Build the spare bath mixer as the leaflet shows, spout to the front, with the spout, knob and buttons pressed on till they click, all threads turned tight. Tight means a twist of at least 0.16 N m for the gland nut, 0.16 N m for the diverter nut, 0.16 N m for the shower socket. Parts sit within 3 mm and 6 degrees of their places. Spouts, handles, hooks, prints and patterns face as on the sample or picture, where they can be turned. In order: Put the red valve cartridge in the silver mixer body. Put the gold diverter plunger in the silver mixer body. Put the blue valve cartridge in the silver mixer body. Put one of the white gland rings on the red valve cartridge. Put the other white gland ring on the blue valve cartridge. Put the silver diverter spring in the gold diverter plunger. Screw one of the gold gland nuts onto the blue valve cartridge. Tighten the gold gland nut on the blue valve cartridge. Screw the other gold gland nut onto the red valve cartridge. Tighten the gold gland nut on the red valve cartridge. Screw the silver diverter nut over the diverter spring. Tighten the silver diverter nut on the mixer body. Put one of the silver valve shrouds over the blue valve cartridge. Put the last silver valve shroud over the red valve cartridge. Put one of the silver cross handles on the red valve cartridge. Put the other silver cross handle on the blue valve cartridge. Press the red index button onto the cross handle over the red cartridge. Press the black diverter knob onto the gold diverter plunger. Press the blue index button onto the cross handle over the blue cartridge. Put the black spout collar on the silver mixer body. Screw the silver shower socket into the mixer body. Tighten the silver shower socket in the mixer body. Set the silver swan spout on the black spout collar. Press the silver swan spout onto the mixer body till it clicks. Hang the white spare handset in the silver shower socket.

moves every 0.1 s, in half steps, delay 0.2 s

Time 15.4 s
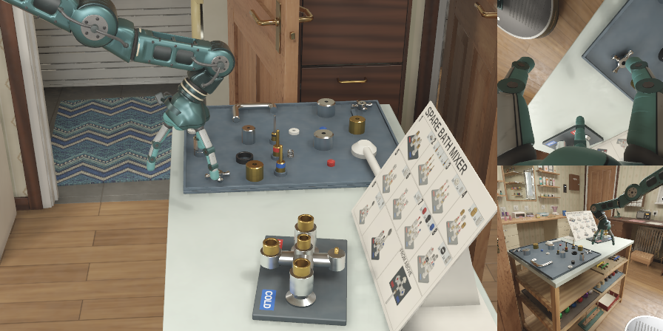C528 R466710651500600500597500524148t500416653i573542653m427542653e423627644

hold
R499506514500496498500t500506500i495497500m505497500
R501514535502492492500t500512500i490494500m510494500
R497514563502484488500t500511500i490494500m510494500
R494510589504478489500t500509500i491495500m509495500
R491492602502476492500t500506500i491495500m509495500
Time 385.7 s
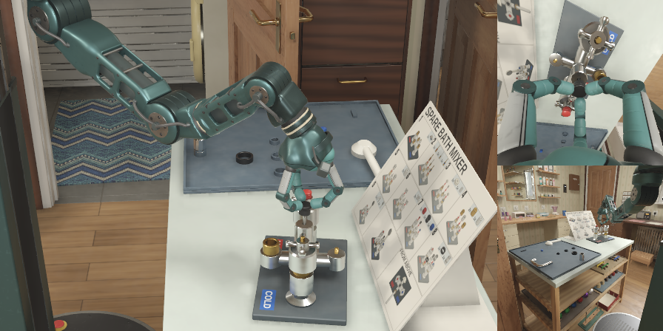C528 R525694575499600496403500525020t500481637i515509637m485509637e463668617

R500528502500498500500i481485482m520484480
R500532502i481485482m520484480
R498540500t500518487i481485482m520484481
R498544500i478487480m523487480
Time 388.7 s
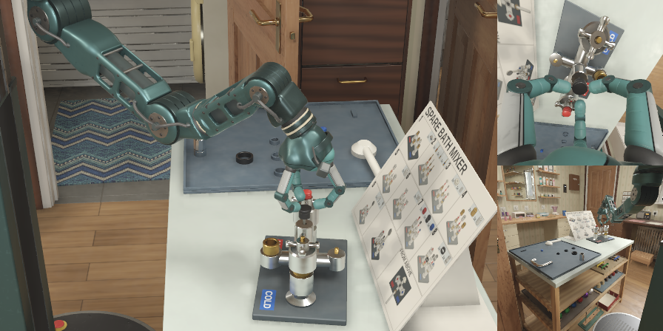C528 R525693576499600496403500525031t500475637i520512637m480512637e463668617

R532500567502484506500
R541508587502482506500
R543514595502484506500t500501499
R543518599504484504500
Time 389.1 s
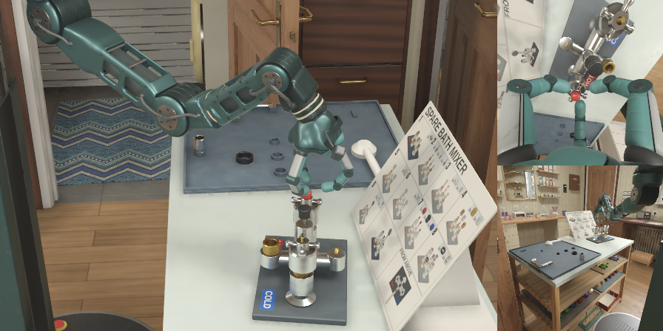C528 R532690589495600497401496512032t500475637i521512636m479512637e468665623

R541522599504484502500
R537522599502484502500
R535522601502486504500
R533522603502486504500
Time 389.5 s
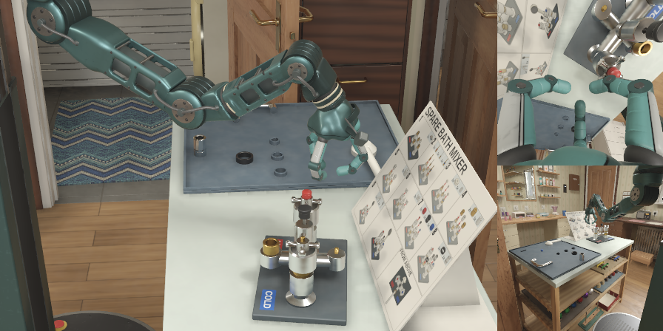C528 R540694608493600498400493502032t500476636i521512636m479512637e472666631

R529522603502486502500
R527522601502486500500
R525522603502486500500
R521522603502486502500
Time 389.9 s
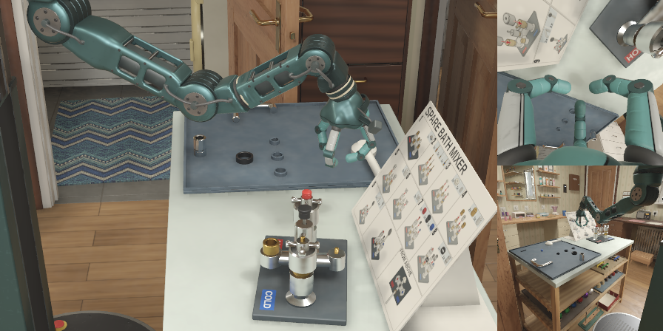C528 R546699630491600499401491491032t500476636i521512636m479512637e476668643

R517522606502486500500
R515522604502486500500
R511522606502486500500
R509520606502486500500
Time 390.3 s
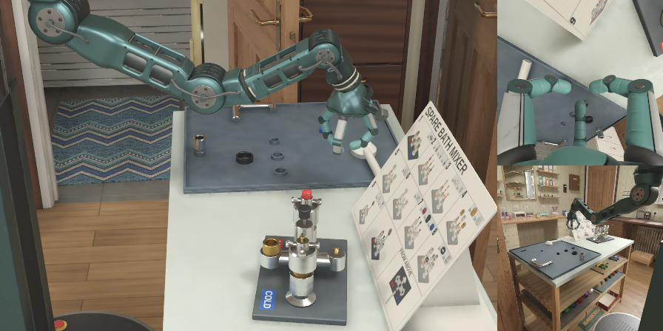C528 R551705655490600499403490479032t500476636i521512636m479512637e478669658

R505522606502486498500
R503520606502486498500
R499522606502486498500
R497520606502486496500
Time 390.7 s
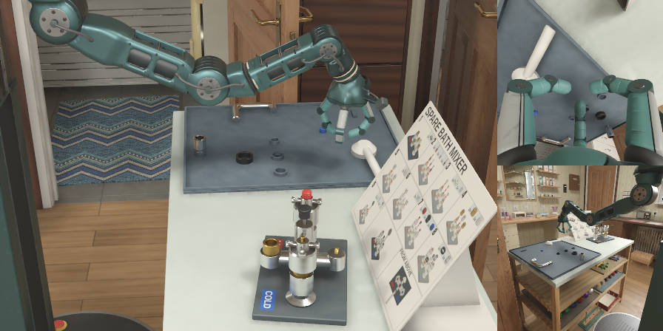C528 R552709678491600499405491469032t500476636i521512636m479512637e478669669

R491520606502486496500
R489518604502486496500
R487520604502486496500
R487520604502484496500
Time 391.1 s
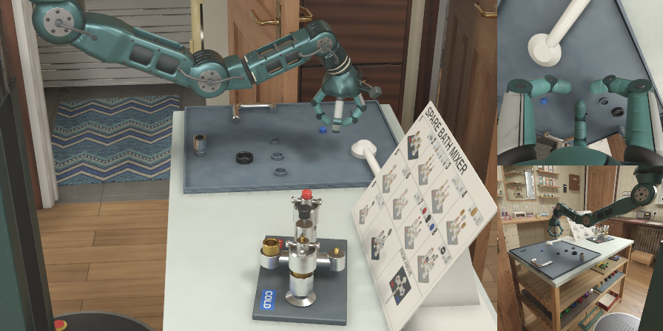C528 R551713698493600499409493460032t500476636i521512636m479512637e476670678

R485520605502484496500
R483520601504484494500
R485522583504484494500
R488522562502486494500
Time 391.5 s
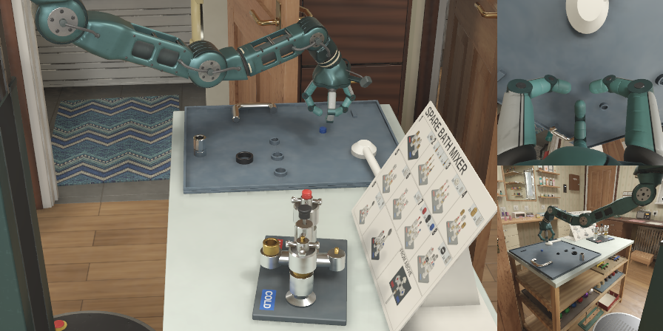C528 R548718724497600499414497449032t500476636i521512636m479512637e473669691

R493522534502490496500
R496524512
R500520500500498500500
R500510500
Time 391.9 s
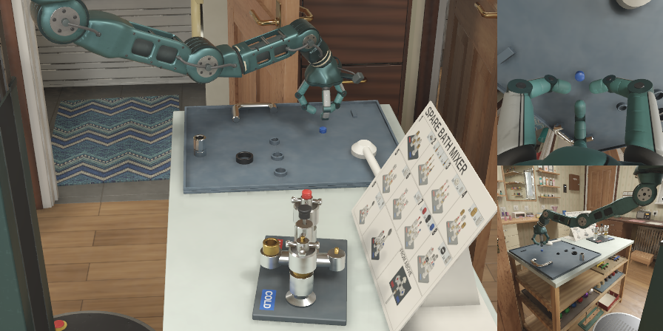C528 R546723732500600500418500442032t500476636i521512636m479512637e472669695

hold
R500500500
hold
hold
hold
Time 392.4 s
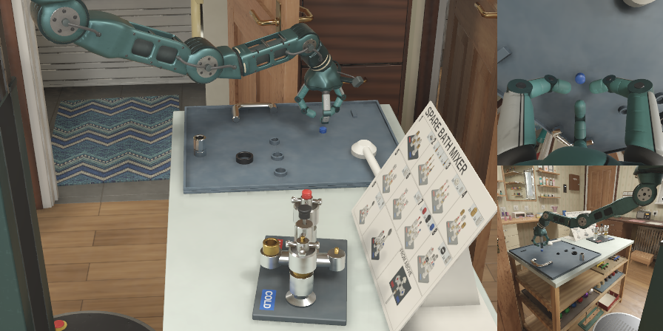C528 R546724732500600500419500442032t500476636i521512636m479512637e472669695

R504520498t500502500i498499500m502499499
R508536498t500503499i496498498m505497497
R506536498t500501500i499499500m501499499
R504524498t500502499i496498498m504498498
R500516498t500500501i501500501m499501501
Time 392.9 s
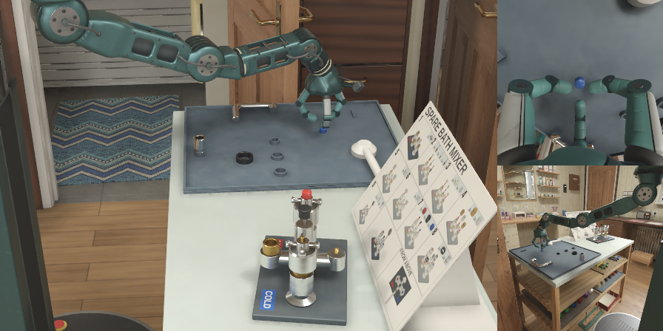C528 R547728732499600500419499442028t500477636i519511636m481511636e473667695

R500506500
hold
hold
hold
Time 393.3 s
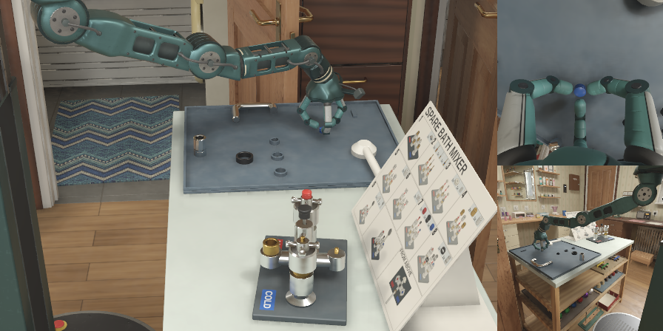C528 R547732732500600500419500442026t500478636i519511636m482511636e473666695

R500502500t500505500i496498500m504498500
hold
Rt500505500i496498500m504498500
Rt500504500i496498500m504498500
Rt500504500i496498500m504498500
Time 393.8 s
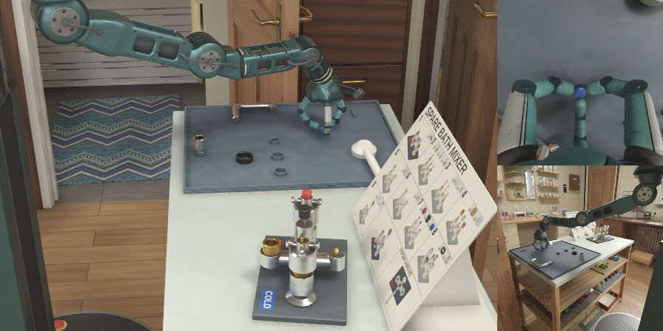C528 R547732732500600500419500442020t500482636i516509636m484509636e473666695

Rt500504500i496498500m504498500
Rt500500499i499499499m501499499
Rt500501498i496498497m504498497
R500494500t500502497i495497496
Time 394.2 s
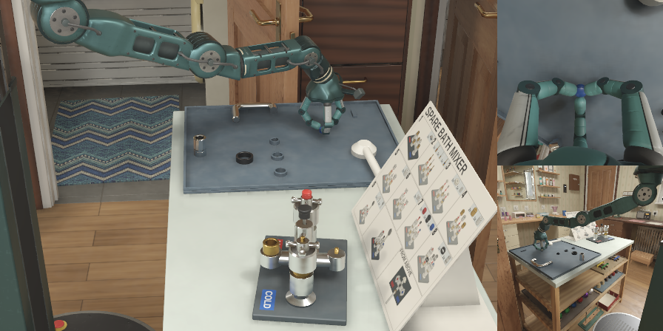C528 R547732732500600500419500442014t500485637i514508637m486508637e473665695

R500482500t500503498m505497497
R500470492500502500500t500504498i495497497
R499462480500506500500i494497496m506497496
R497460456502510500500t500505497i493496496m506496496
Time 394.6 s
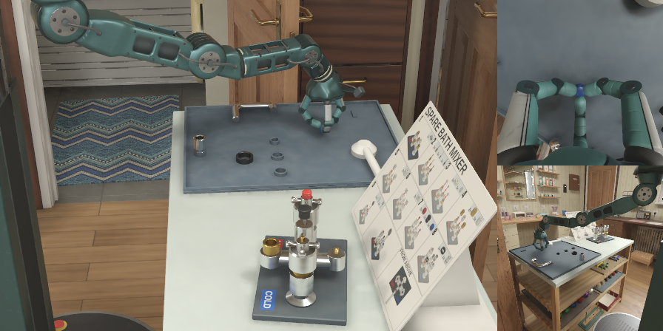C528 R547730732500600500419500442013t500485636i513508636m487507636e473666695

R496462426502512500500
R495466402500514500500
R495468394500514500500
R493470390500512502500
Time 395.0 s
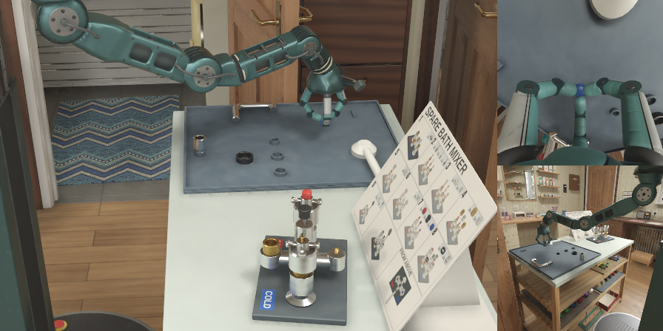C528 R547721720500600501414501448013t500485636i513507637m487507636e470677687

R491470390498510502500
R493470390498510502500
R493472390498512502500
R493474390500512500500
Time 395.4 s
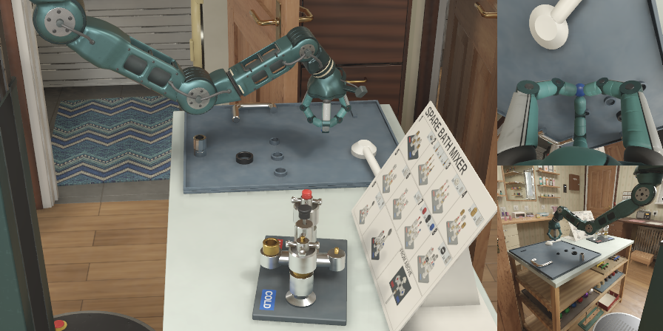C528 R545715697500600501410501456013t500485636i513507637m487507636e469682675

R493474390500510500500
R492474388498510502500
R493472390498510502500
R493474390500510500500
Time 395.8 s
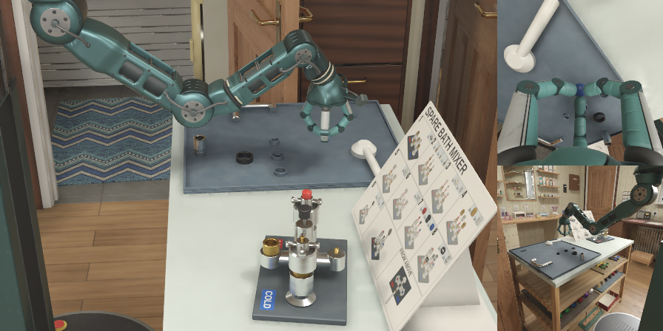C528 R544710676500600501407501463013t500485636i513507637m487507636e469683666

R491474390500510500500
R491474390498510502500
R491474390498510502500
R490474388498510500500
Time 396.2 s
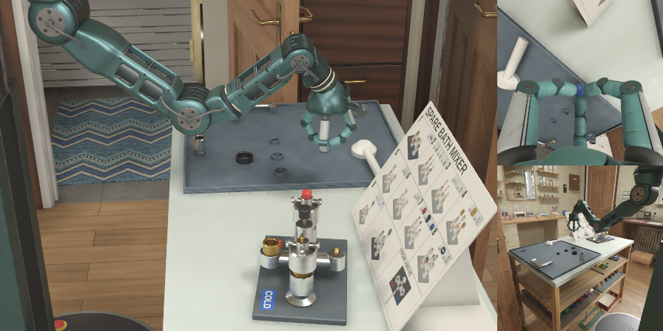C528 R542703649500600501404500471013t500485636i513507637m487507636e470680651

R491474390500510500500
R489474390500512502500i493495494m506495495
R489474390500510500500
R486476388498510500500
